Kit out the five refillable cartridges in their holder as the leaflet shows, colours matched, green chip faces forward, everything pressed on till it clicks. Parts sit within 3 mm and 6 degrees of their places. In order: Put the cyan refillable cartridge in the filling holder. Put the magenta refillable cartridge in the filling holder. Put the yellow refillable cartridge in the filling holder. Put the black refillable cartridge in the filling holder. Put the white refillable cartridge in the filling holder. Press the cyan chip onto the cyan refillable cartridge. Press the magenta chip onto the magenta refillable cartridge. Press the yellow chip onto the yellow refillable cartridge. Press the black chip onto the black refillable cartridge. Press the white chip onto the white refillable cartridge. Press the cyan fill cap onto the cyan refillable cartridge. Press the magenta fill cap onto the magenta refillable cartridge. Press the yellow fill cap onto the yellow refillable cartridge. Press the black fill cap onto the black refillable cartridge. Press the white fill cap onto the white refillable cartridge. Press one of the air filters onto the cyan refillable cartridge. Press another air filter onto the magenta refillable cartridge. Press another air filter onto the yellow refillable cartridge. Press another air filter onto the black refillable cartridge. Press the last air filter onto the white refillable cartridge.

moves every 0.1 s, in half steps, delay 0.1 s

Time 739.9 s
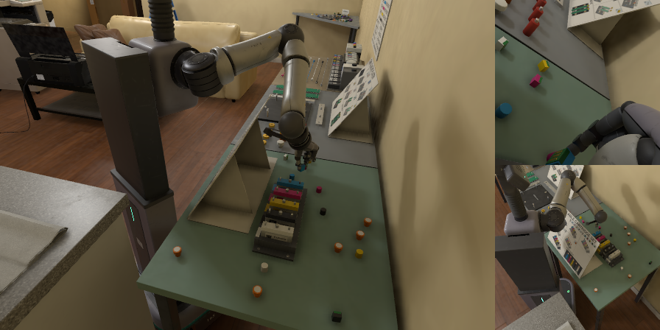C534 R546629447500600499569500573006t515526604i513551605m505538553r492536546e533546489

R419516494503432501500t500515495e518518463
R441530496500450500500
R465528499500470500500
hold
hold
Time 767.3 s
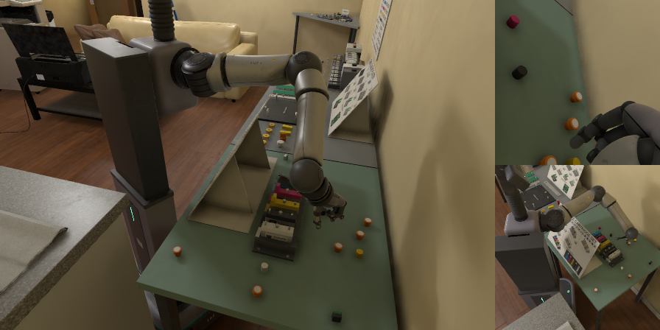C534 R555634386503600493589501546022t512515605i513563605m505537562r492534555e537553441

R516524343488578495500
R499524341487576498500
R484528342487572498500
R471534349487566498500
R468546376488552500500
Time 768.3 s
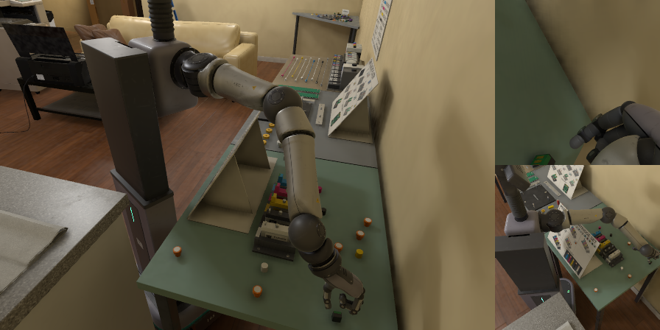C534 R553648340495598482597500475022t512515605i513563605m505537562r492534555e522566414

hold
hold
R498508501499490498500t500505500i500496500
R498516501499482498500
R498524501500480500500t500505500i500496500
R499526503500484500500t500505500i500496500
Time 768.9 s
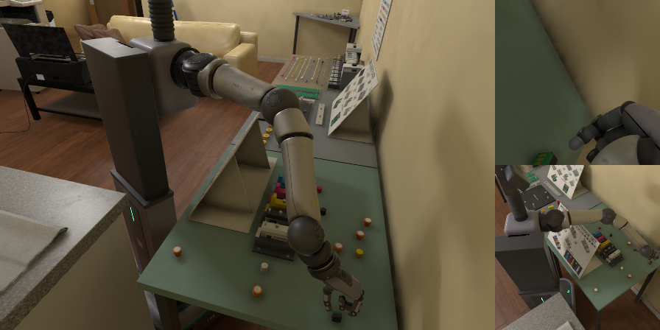C534 R553649340496598481598500478018t513518605i513560605m506537562r492534555e521567413

R499524503500490500500t500504500i500496500
R499520503t500504500i500496500
R499512503t500504500i500496500
Rt500504500i500496500
Rt500505500i500496500
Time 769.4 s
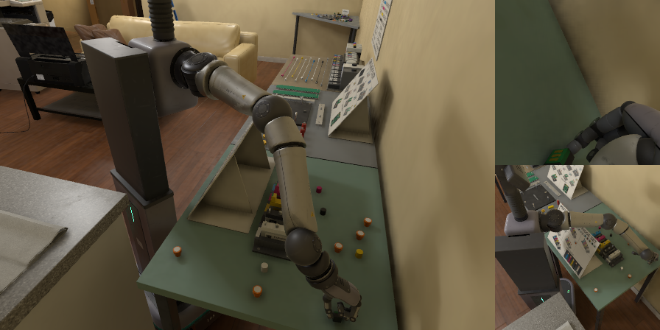C534 R553654340497598481599500485010t513524605i513556605m506537562r492534555e516569409

Rt500501500i500499500
Rt501506498i501495498m500500499
Rt501510497i501490497m500500497r500500498
Rt501513496i502488496
Rm500500497r500500497
Rt501513496i502488496m500500497
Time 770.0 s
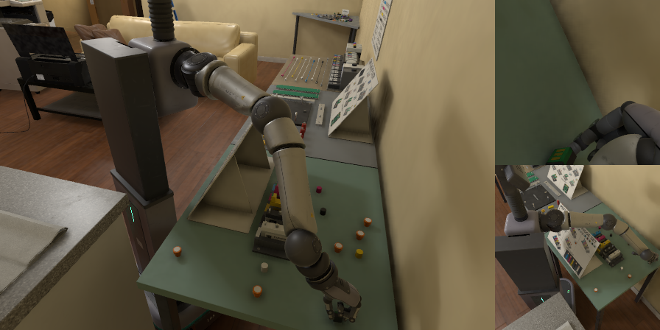C534 R553654340497598481599500486005t513527604i513553605m506537560r492534553e515570408

Rr500500498
Rm500500497r500500498
hold
Rm500500498r500500498
Rm500500498r500500498
hold
R498496505
Rm500501498r500501499
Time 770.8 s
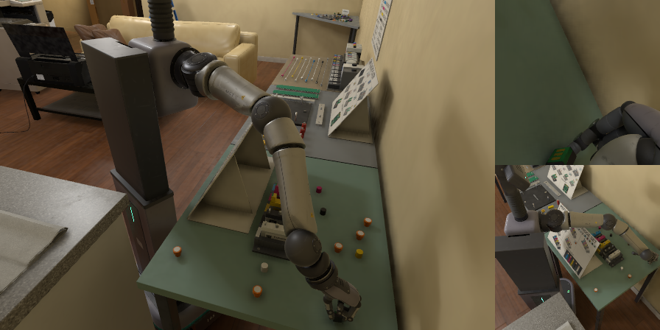C534 R553654340497598481599500486005t513527604i513553605m506537554r492534549e516570408

hold
hold
hold
R495472512500494500500t501515495i502486495r500501499
R489448525500486500500
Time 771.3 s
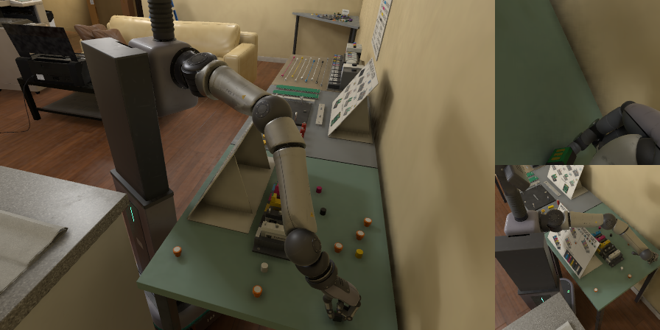C534 R553654340497598481599500486006t513527604i513553605m506538552r492535548e516569409

R473434558500468500500t502515495i503485495
R456432590500450500500r499501499
R444438613499434498500
R437446626499426498500
R433452631499422498500
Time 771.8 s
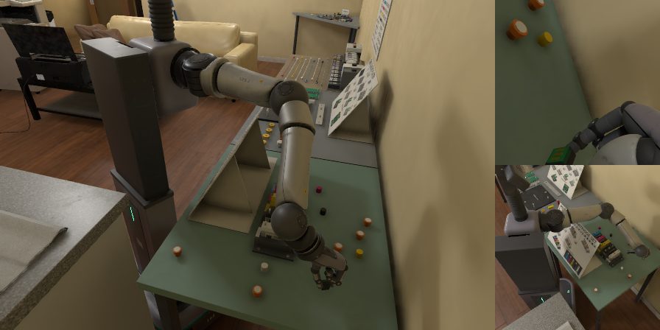C534 R547644352502598481600500509005t513527604i514552605m506538552r491536546e526564419

R430456635502420499500e529472548
R431458636502418499500e525474545
R432460638502418499500e524478548
R432460638502418499500e526488554
R432462638503418501500e524480560
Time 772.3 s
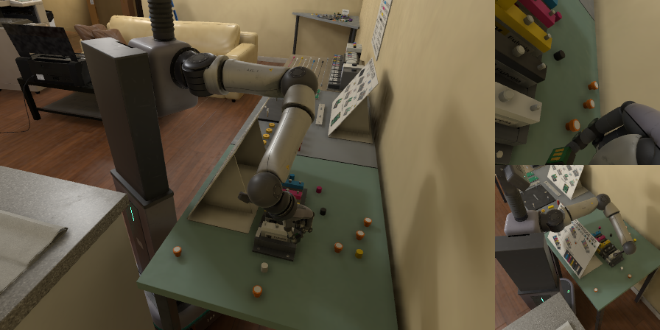C534 R533634380513598484577500564005t513527604i514552605m506538552r491536546e534559431

R431468636503420501500e517460555
R436478629503424501500e511456549
R449502602503440501500
R465522569503458501500
R480526538
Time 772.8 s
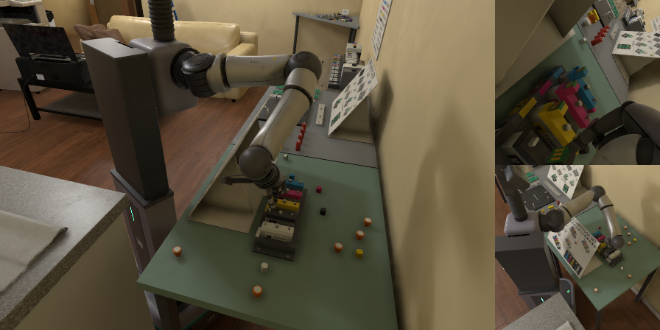C534 R521630405519598492537500593005t513527604i514552605m506538552r491536546e537553442

R490518519503488501500
hold
Rt503515495
hold
hold
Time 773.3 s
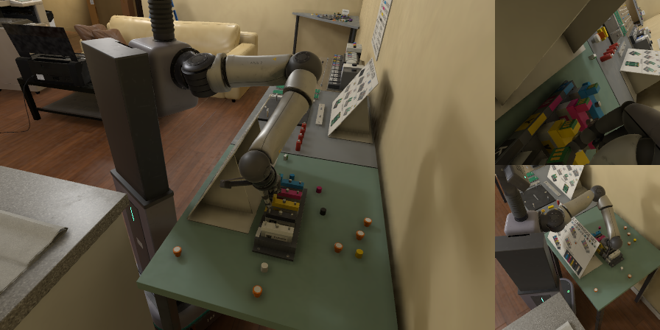C534 R519633408519598495530499595005t513527604i514552605m506538552r491536546e538553442

hold
R498498501
R497498499
Ri501486495
hold
R500500500
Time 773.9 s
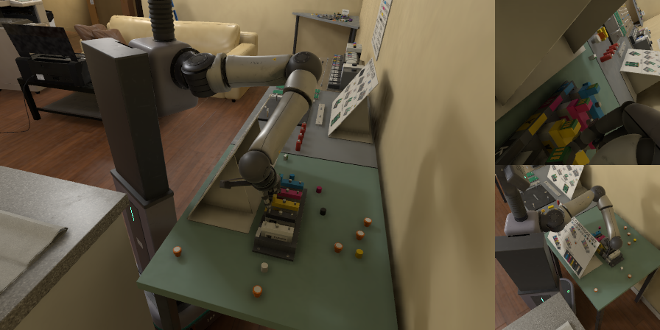C534 R519633408519598495530499596005t514527604i514552605m506538552r491536546e537553442

hold
hold
hold
R501502502500498500500
R503506501499494498500
R503510501
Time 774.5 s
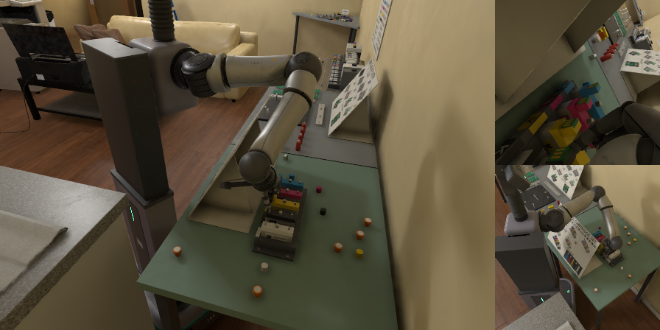C534 R519634407519598495529499596005t514527604i513552605m506538552r491536546e537553442

R500510500
R498510501
R498510501500500500500
R499508503
hold
